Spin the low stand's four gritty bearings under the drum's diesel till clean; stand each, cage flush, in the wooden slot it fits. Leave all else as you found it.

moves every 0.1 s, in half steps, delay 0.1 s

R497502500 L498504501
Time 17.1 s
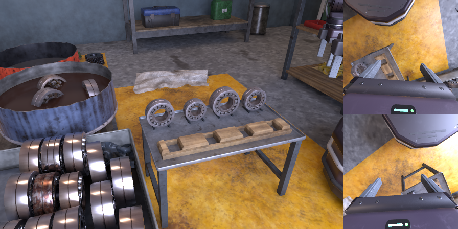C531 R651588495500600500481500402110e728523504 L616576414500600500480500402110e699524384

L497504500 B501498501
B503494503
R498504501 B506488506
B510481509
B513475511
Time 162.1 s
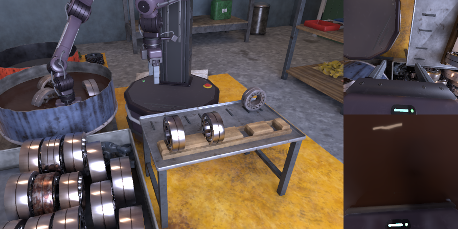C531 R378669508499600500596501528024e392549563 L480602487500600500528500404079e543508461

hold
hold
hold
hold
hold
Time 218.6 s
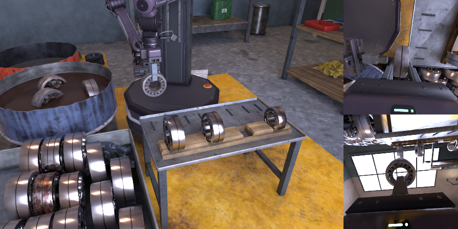C531 R477607497528500404596500528000e426547606 L479601487500600500528500404036e542506461

hold
L503494500
hold
hold
hold
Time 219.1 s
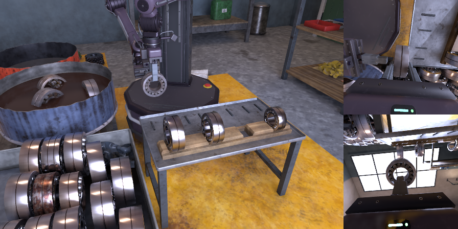C531 R477607497528500404596500528000e426547606 L480601487500600500528500404036e543506461

R505502485
R509502468
R513500460
R513500460500500503540
R511502464501500502540
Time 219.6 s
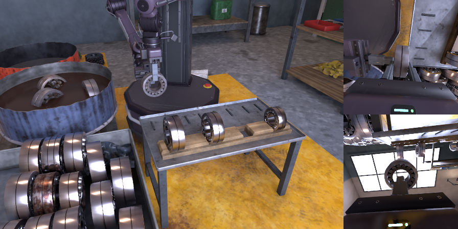C531 R478607491528500404596500528000e428550603 L480601487500600500528500404036e543506461

R509502471500500500540
R506502482500500500540
R503502495500500500540
R501500502500500500540
R501500502500500500540
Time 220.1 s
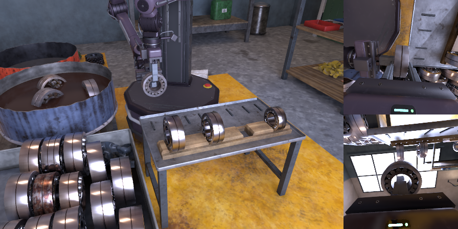C531 R480607485528500404596500528000e430553599 L480601487500600500528500404036e543506461

R500502500500500500540
R500502500500500500540
R498502501500500500534
hold
hold
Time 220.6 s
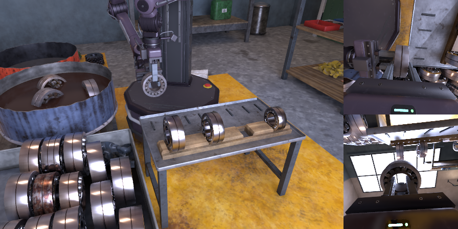C531 R480607485528500404596500528029e430553599 L480601487500600500528500404036e543506461

hold
hold
L501500502500500500540
L501500502500500500540
L503498500500500500540
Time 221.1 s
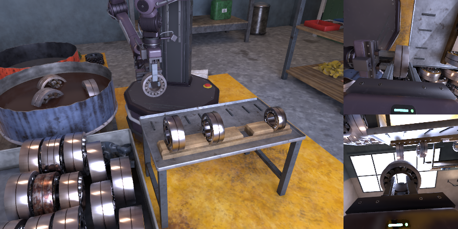C531 R480607485528501404596500528029e430553599 L480602487500600500528500404036e543506461

L503496500500500500540
L503496500499500498540
L501500502499500498533
hold
hold
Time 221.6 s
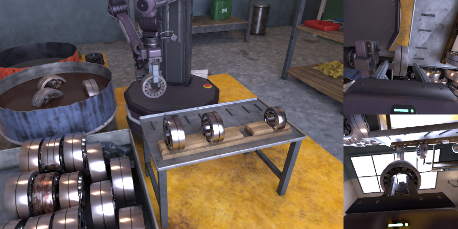C531 R480608485528501404596500528029e430553599 L480601487500600500528500404075e542506461

hold
hold
hold
hold
R494496500
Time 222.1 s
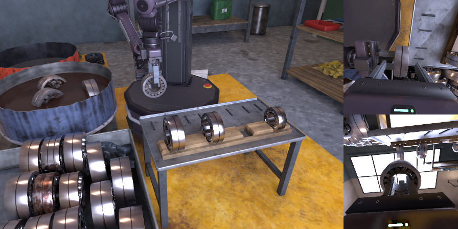C531 R480608485528501404596500528029e430553599 L480601487500600500528500404080e542506461

R475496493
R453496485
R437496483
R433496484498500501500
R433494490505500503500
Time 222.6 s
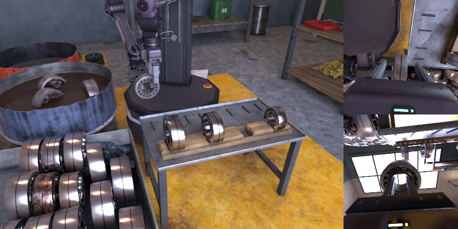C531 R469608482528501404596500528029e423552599 L480601487500600500528500404080e542506461

R435494498515500505500
R436496508525500507500
R435494514532500509500
R436492518533500511500
R438492520532500509500
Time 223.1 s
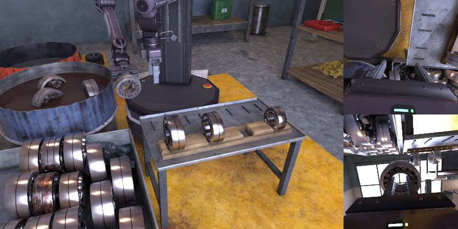C531 R451608483528526408596500529029e410542605 L480601487500600500528500404080e542506461

R438490520532500509500e436448508
R438490520532500512500e436448500
R436492518532502512500e438448496
R436494518533502511500e438446490
R435494520532500509500
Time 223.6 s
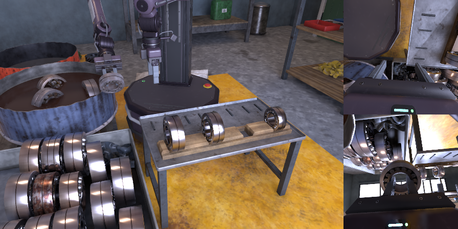C531 R435608488523556420596500528029e396531605 L480601487500600500528500404080e542506461

R433496521532500509500
R432498522533500511500
R427500523533500511500
R423502524533500511500
R420504527535500512500
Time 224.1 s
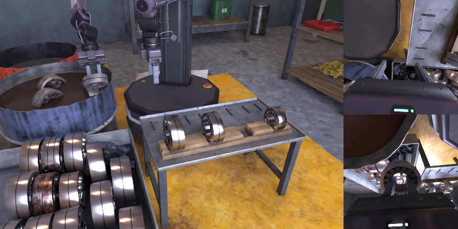C531 R415609495516583447596499529029e378515595 L480601487501600500528500404080e542506461

R419504525535500512500
R416506525535502512500e461462443
R417508527535502512500e463460436
R419508525535500512500e473476439
R420506524533500511500e487504458
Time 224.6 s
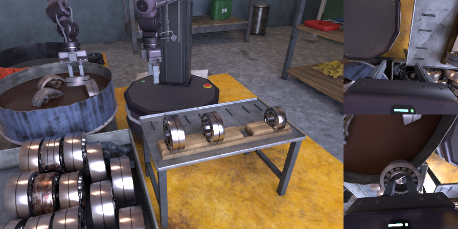C531 R393612503507597478596500529029e369507579 L480601487501600500528500404080e543506461

R429502522529502509500e500530473
R449500518522502507500
R467498510514500507500
R484496506
R494494502503500500500
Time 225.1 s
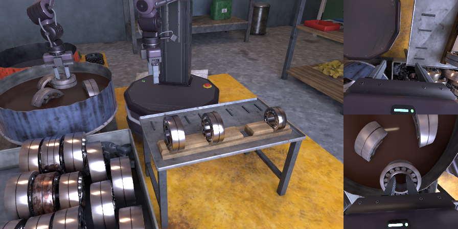C531 R379614508500600499596500528029e369513575 L480601487501600500528500404080e543506461

R498492501
hold
hold
hold
hold
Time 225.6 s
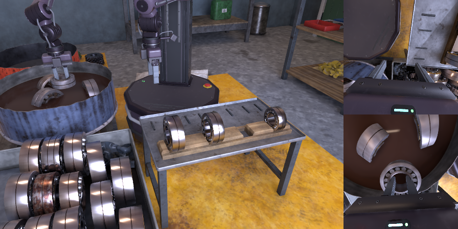C531 R378614508500600500596500528029e370514575 L480601487501600500528500404080e543506461

hold
hold
hold
R500514500
R500540500
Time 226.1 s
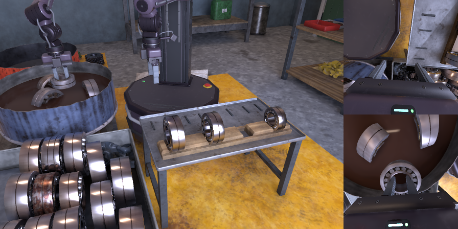C531 R378614508500600500596500528029e370516575 L480601487500600500528500404080e543506461

R503568503
R501582502
R501592502
R502596499
R503598500
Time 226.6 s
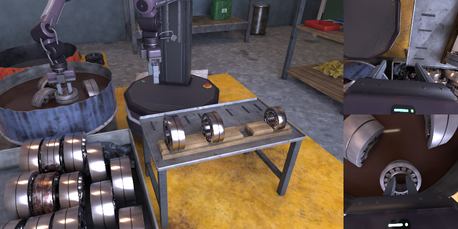C531 R378638508500600500596500528029e378532572 L480601487500600500528500404080e543506461

R501596502
R501588502
R503578500
R502556499
R500534500
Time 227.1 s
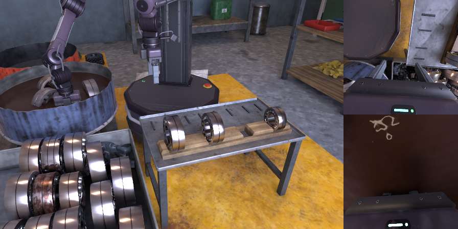C531 R378664508500600500596500528029e388546564 L480601487500600500528500404080e543506461

R500520500
R501516502
R500514503
R500518503
R500520503
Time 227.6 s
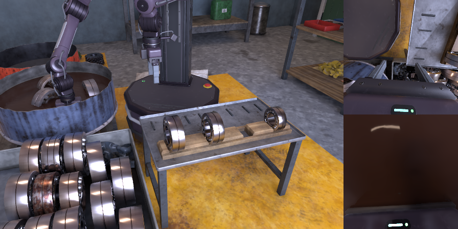C531 R378668508500600500596500528029e390547561 L480601487500600500528500404080e542506461

hold
hold
hold
hold
hold
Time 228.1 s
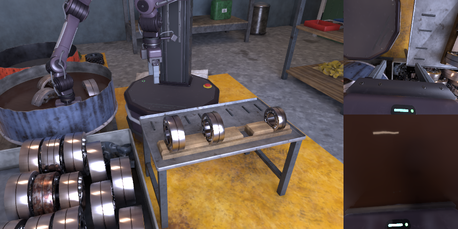C531 R378668508500600500596500529029e390548561 L480601487500600500528500404080e542506461

hold
L500500500
hold
hold
hold
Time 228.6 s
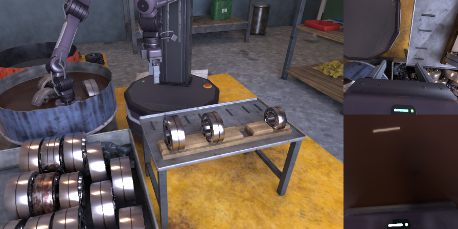C531 R378668508500600500596500529029e390548561 L480601487500600500528500404080e542506461

hold
hold
hold
hold
hold
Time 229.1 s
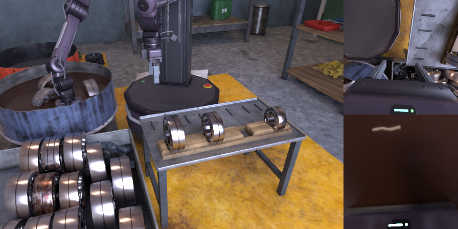C531 R378668508500600500596500529029e390548561 L480601487500600500528500404080e542506461

hold
hold
hold
hold
hold
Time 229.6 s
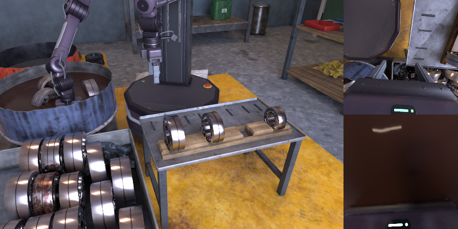C531 R378668508500600500596500529029e390548561 L480601487500600500528500404080e542506461

R500520503500546500500
R500520503500590500500
R503520503500608500500
R504520505500610500500
R505520503500610500500
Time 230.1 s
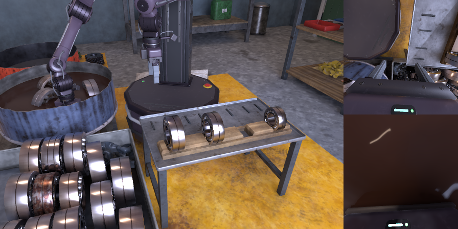C531 R377669507500600500594500467029e396552565 L480601487500600500528500404080e542506461

R505520503500610500500
R507520505500610500500
R508520503500594500500
R508520503500518500500 L500502500
R508520501500438500500
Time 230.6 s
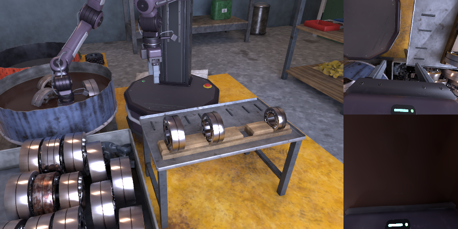C531 R377669508499600500536500407029e405557567 L480601487500600500528500404080e542506461

R507520502502398499500
R508520503502388499500
R507520505502388499500
R508520506502388499500
R507520508503388500500
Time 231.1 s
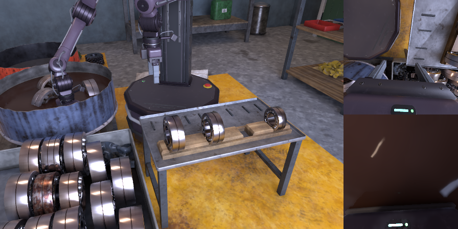C531 R377669507499600499596500473029e394551563 L480601487500600500528500404080e542506461

R505520506503386500500
R504520507503386500500
R504520507503388500500
R502520506503388500500
R504520507501388502500
